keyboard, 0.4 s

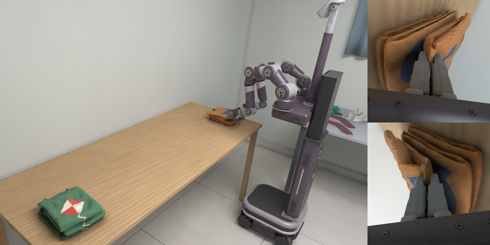R 491 842 2148, -80 53 27, 44 84 -33, 7. L 418 843 2053, -52 54 66, -44 -83 33, 8. Base. Camera 920, 3 41 91, 100 -7 0

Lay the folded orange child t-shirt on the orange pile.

R> d10 f6 s7 x1 L> d9 f6 s8 x1
